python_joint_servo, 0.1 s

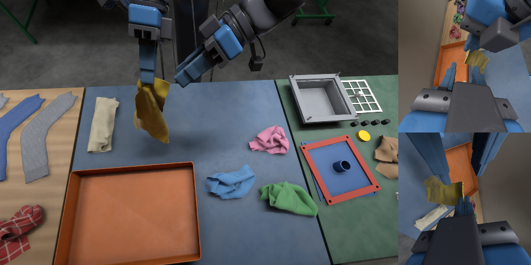R joints -31 2 136 -26 -101 -70, 478 -84 387, 67 -9 -74, 74 -1 67, 3. L joints -10 6 126 43 -95 -74, 478 -7 401, 31 -74 -59, -88 0 -47, 39. Torso joints 840. Base. Camera 738 10 704, -39 5 -92, 0 100 6
right.servo_j([-0.548, 0.035, 2.365, -0.448, -1.764, -1.215])
right.gripper.move(0.003)
left.servo_j([-0.171, 0.102, 2.206, 0.752, -1.650, -1.297])
left.gripper.move(0.039)
torso.move(0.840)
base.move(0.000, 0.000, 0.000)

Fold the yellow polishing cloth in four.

right.servo_j([-0.548, 0.035, 2.365, -0.448, -1.763, -1.217])
right.gripper.move(0.000)
left.servo_j([-0.195, 0.102, 2.188, 0.736, -1.624, -1.297])
